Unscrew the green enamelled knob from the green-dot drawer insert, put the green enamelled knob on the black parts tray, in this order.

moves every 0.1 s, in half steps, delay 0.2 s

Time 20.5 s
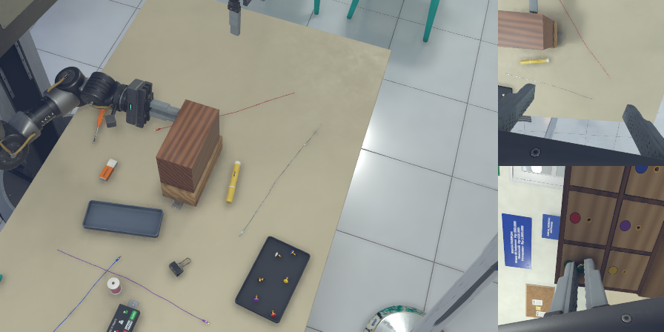C559 R468811469594500465484588456010e360821453 L510747492500600500548500588110e473674544

R495500503399500534500
R495500503437500520500
R495500503475500508500
hold
hold
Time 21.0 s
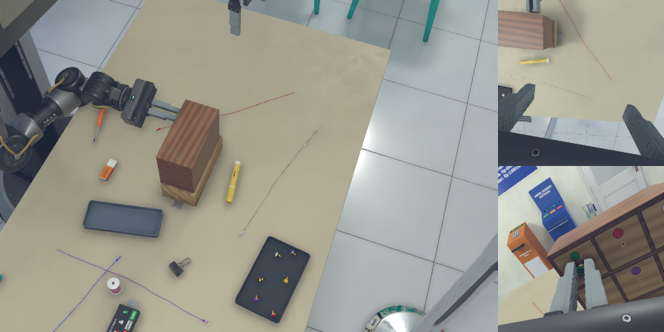C559 R469811469594500466467527410010e362820450 L510747492500600500548500588110e473674544

R497500503512498497510
R501500502529500491508
R501500502560500478500
R500500500589500469500e488504509
R499500498606500464500
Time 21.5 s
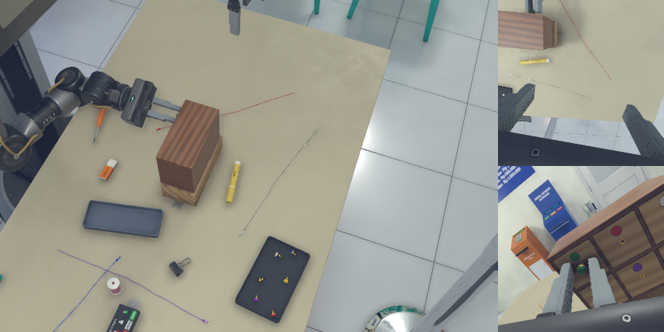C559 R469811470594500466470548417018e361820452 L510746492500600500548500588110e473674544

R500500500608500464500
R498502499608500464500
R498500501608500464500e484504517
R500498500608500464500
R500500500608500464500
